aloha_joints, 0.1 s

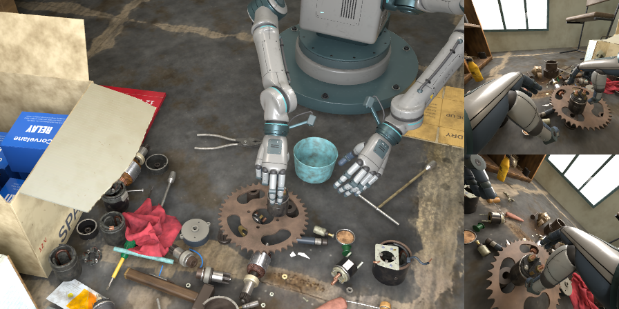R joints 99 -8 47 33 -56 -38 37, 765 63 146, 13 5 -99, 95 28 14, 78, tips 15 3 123, 24 96 121, 6 96 123, -9 31 77, -18 32 69. L joints 126 44 28 90 22 -1 -35, 688 200 182, 23 -59 -77, -97 -20 -14, 85, tips 15 3 122, 21 -97 121, 5 -98 123, -13 -98 119, -28 -97 101. Torso joints 11. Camera 1613 375 1154, -63 -33 -70, -44 90 -3
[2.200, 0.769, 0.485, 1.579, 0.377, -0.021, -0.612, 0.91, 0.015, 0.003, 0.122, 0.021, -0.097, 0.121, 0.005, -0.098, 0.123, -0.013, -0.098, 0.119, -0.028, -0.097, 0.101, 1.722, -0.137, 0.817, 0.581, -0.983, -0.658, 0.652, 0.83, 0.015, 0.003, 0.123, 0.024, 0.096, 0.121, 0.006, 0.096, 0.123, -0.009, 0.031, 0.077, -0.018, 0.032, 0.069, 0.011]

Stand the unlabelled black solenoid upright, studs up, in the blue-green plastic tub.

[2.200, 0.769, 0.485, 1.579, 0.377, -0.021, -0.612, 0.91, 0.015, 0.002, 0.122, 0.021, -0.097, 0.121, 0.005, -0.099, 0.123, -0.013, -0.099, 0.119, -0.028, -0.097, 0.101, 1.682, -0.150, 0.796, 0.555, -0.992, -0.625, 0.645, 0.84, 0.015, 0.002, 0.122, 0.024, 0.093, 0.122, 0.006, 0.094, 0.123, -0.009, 0.031, 0.078, -0.018, 0.032, 0.070, 0.011]
